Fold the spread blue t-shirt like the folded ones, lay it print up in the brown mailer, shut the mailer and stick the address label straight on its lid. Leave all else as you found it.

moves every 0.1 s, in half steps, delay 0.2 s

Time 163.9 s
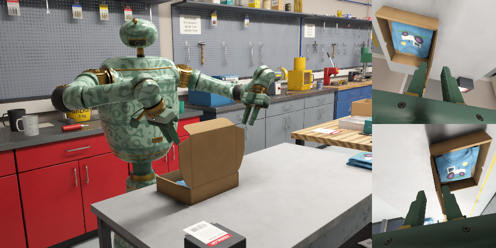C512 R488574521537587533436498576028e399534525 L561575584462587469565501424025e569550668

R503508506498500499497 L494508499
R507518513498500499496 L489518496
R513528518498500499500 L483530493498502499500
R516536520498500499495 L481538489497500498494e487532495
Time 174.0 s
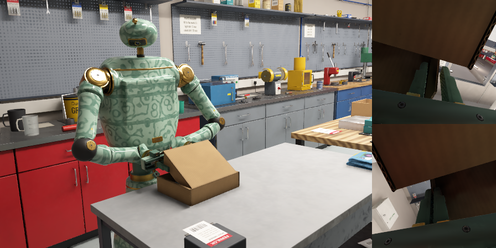C512 R481610559560507420580491559002e402585551 L526611598568506427572510568022e539590687

hold
hold
L490498513
L478496527
L469496543502502501500e495500525
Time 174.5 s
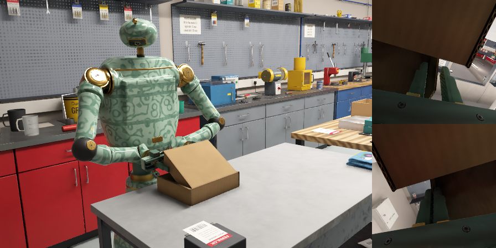C512 R481610559560507420580491559002e402585551 L525610600568506427572510568022e539591688

L469498551506506501497
L485500547513512501500
L509502537517518503496
L537504528519522506500
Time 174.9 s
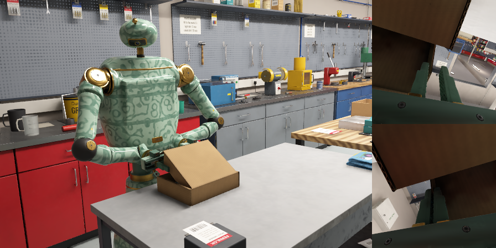C512 R481610559560507420580491559002e402585551 L520610608566509425574508566019e539590693

L555508524523522508497
L556508515526520510500e568412526
L550504505527516513497
L549500490528512516500
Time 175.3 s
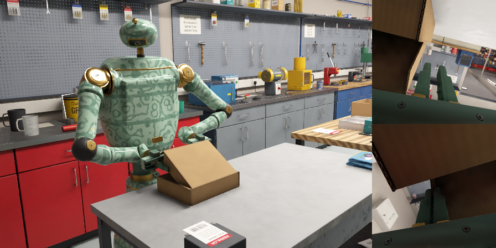C512 R481610559560507420580491559002e402585551 L529611614553524419584501555012e551577701

L549496482528510516500
L547492473528510516500
L540490470530508517500
L528490470529506518500
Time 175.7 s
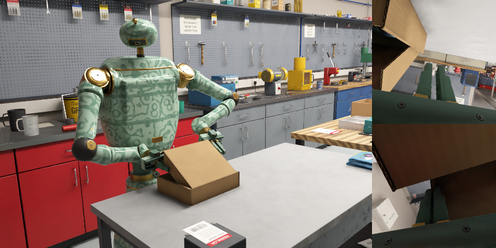C512 R481610559560507420580491559002e402585551 L540612611540549423589500546009e563558704

L519488474529502518503e525464468
L512484479530500517503e523466458
L505480478530500517488
L504478477531498517500
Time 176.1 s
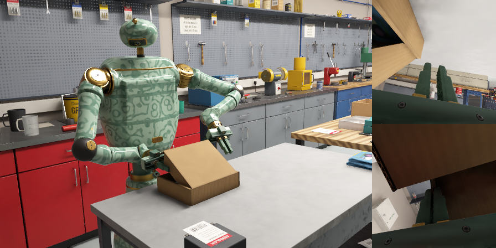C512 R481610559560507420580491559002e402585551 L545609605532568434590501544012e568550697

L501476478531498517500
L497476477531500517500
L494478478531498517500
L490482476529496518500
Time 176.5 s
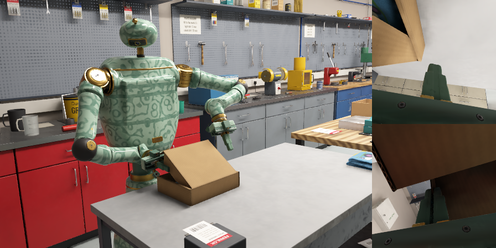C512 R481610559560507420580491559002e402585551 L546605600524583449590501544000e570546689

L485484473528492520500
L472484468528488520500
L460484462526486519500
L452486455524486518500
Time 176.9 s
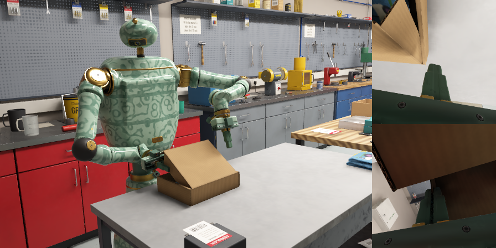C512 R481610559560507420580491559002e402585551 L542601594513595472587503550000e572539671

L448488453524486518500
L447492455524488518500
L447498455522490519500
L448508450518492517500
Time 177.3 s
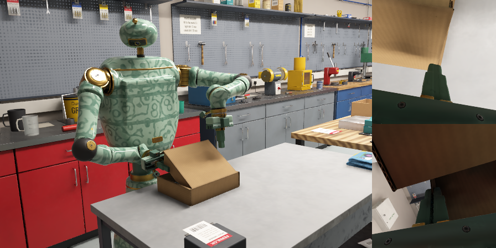C512 R481610559560507420580491559002e402585551 L533599586504599489581503558000e569536656

L449518449516494516500
L450524454516496516500
L457528462515498515500
L466528479509498509500
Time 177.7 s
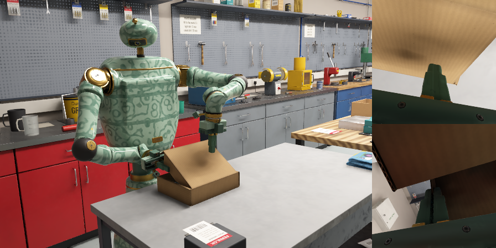C512 R481610559560507420580491559002e402585551 L522601575492600503577504563000e561536639

L475524495
L487514502
hold
hold
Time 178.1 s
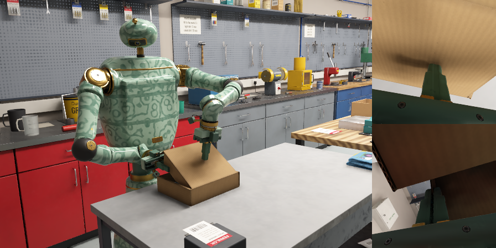C512 R481610559560507420580491559002e402585551 L516607572487599509576504564000e554540631

hold
hold
R500498500498500499510
R498498499498500499506 L500500500
R498500499e492504507
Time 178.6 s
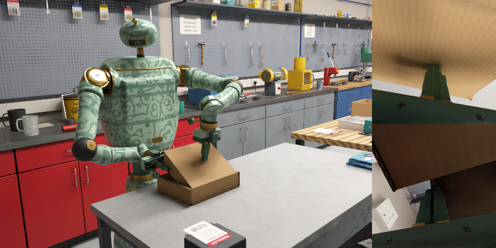C512 R481610559560507420580492559013e402585551 L515607572487599509576504564000e554540631

R498500499501500498507e487506507
R496500500500500500515e487506507 L499502502
R486498508500500500500e487506507
R476496519
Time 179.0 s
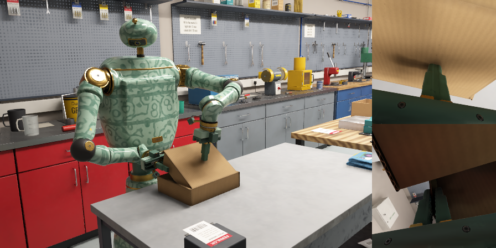C512 R481610558560506420580491559022e400586552 L515607571487599509577504564000e554540631

R464498532501498503500
R453496540500494504500e456508517
R449498526503488511500
R452502501506482517494
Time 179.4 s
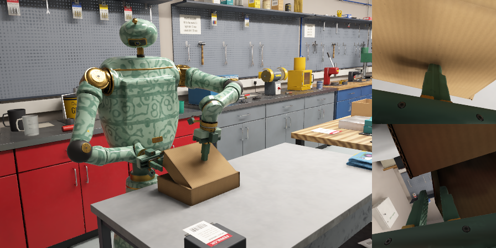C512 R473609564561508421579492561022e394587555 L515607571487599509576504564000e554540631

R460506469509478521500
R467508448510478524492
R480508445513482526500e470408435
R495504451518486526500e482416446
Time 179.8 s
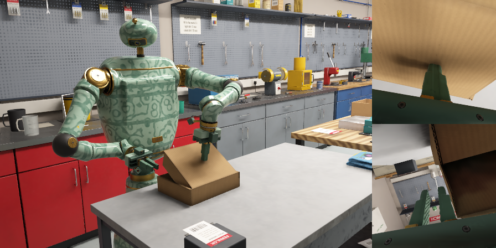C512 R465610562569520431571498570012e386579548 L515607572487599509576504564000e554540631

R507502454521492528500e489424457 L499504502
R514498455521494528496e493430467 L498506503
R515494460521496528500e498434471 L498506503
R511492467523496529500e499440477 L497508505
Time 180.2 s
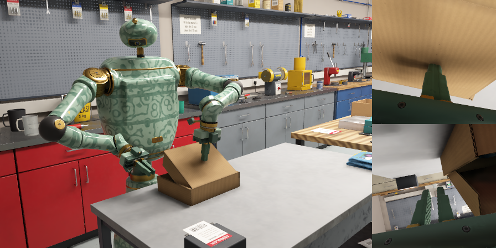C512 R465611550568545442564501577006e381558535 L515607572487599509576504564000e554541631

R507490483524500527500e504450480 L497508505
R503488495525502525500e511456483 L497508505
R501484503525504525500 L498508503
R500482504524506527494 L497510505
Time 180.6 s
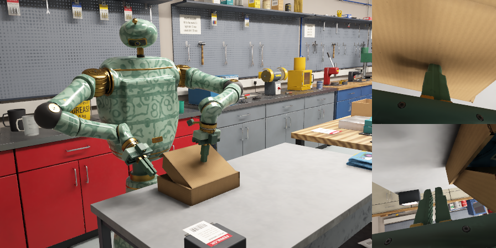C512 R467609545558567453563499577006e382546530 L515609572487599509577504564000e554541631

R501480507524508527500 L498508503
R504478509524508527500 L498508503
R504478509525506525500 L498508503
R503478511525506525500 L498508503
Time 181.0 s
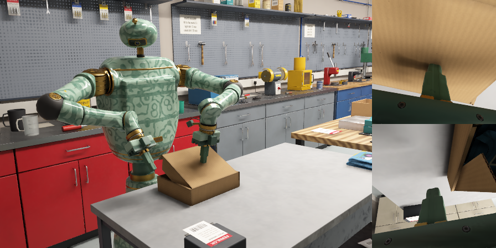C512 R467606546544582463567498574000e385541528 L514610573487599509577504564000e554542631

R505480512524508527500
R506480517525508525500 L499504502
R503474540527506522500
R501470564526506519500
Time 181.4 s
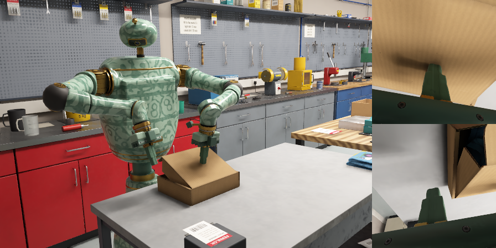C512 R468601549525595480571497570000e394531525 L514611573487599509577504564000e554543631

R500476582524506518500
R503488589522504514500
R510504588517504510500
R518516583510502506500
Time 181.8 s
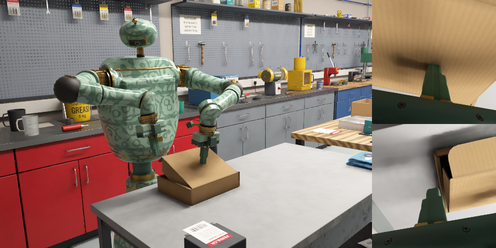C512 R469596565513599496575493566000e406526525 L514611573487599509577504564000e554543631

R522526576505502503500
R523530565504502500500
R520526550504502500500
R515520536
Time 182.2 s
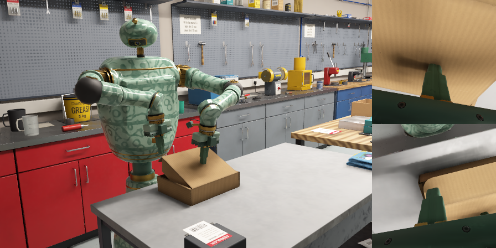C512 R474601581510600502576491564000e423529527 L514611573487599509577504564000e554543631

R507512520
hold
hold
hold
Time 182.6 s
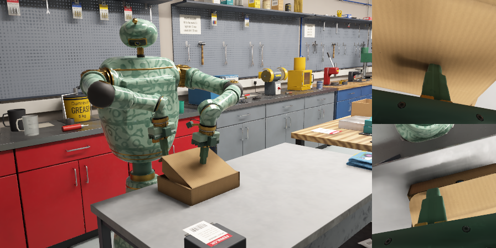C512 R476604586510599503576491564000e428532529 L514611573487599509577504564000e554543631

hold
R501502498
R502504497
R505508496
R506510494
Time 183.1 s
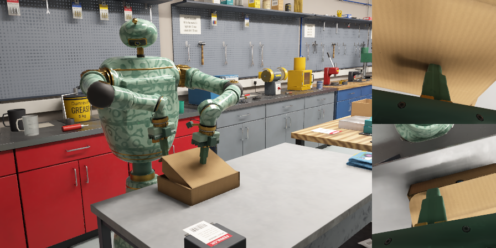C512 R476604586510599503576491564000e428532529 L514611573487599509577504564000e554543631

R506512494
R507514492498500499500
R507514492497500496500 L499502502
R507514492494500494500 L499504502
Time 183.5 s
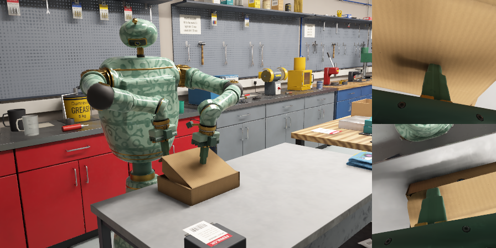C512 R477606585510599503576491564000e427534529 L514611573487599509577504564000e554543631

R508514490494502494500
R509514491494502494500 L499502502
R509514491492500493500 L499502502
R508514490492500493500 L499504502
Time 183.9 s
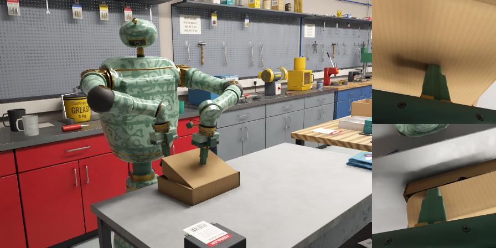C512 R479610582513599499577490564000e427537529 L514612573487599509577504564000e554543632

R509514489492502493500 L498504503
R509512489492502493500 L498504503
R507508492494500494500 L499504502
R505506496 L499504502
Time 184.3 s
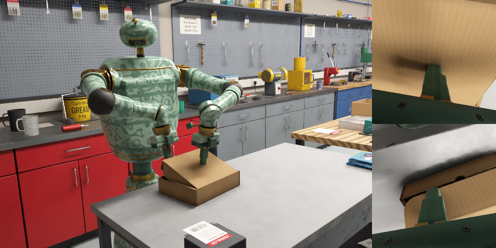C512 R480613580517598493576491564000e428539530 L514612574487599509576504564000e554544632

R504504497497500498500
R501502498498500499500
R500500500
hold
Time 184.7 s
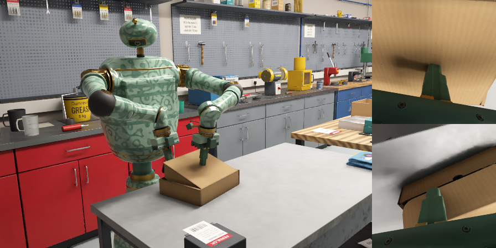C512 R481614579520598491576491564000e428540530 L514613574487599509577504564000e554544632

hold
R502500501500498500510 L500500500502500501500
R503500504500496500528 L500500500503500502500
R504500505497494501500 L498500499504500505500
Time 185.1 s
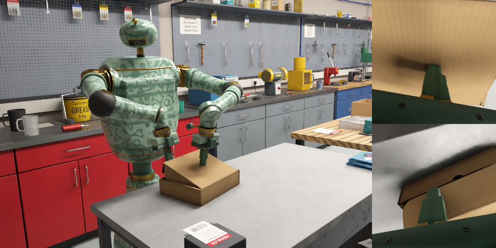C512 R481614579520598491576491564002e428540530 L514613574487599509577504564000e554544632

R506498506497492501521 L497500501504500505500
R508498507497492501500 L499500502504500505500
R507500508496492503520 L499500502506500506500
R507500508495492504500 L500500500506502506500
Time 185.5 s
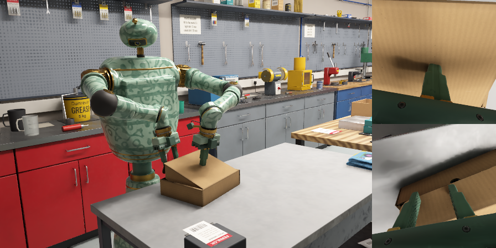C512 R482614580519598491573492568049e429540530 L514613574484598512576504564000e553544631

R507500508494492503515 L500500500504502505500
R505500507495492502500 L500500500503500502500
R507500508495492502516 L499502502503500502500
R509502505494492503500 L497502501504500505500
